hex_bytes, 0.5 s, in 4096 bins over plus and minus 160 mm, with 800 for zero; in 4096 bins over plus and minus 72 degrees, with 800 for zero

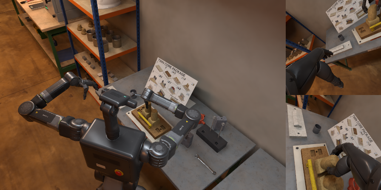R 32 1158 1120, 2 100 0, 17 -1 98, 40, tips 16 18 125, 24 72 125, 6 72 126, -10 43 56, -22 41 51. L -371 1087 1159, 0 100 0, -62 0 -79, 96, tips 15 12 123, 21 -106 124, 4 -106 125, -13 -107 122, -28 -104 102. Base. Camera 2185, 0 69 72, 100 0 0

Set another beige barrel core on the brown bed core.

80580188C800800800BCB800800800800800800800800800800800800800800800800800800800800800000800800800800800800800800800800800800800800800800800800
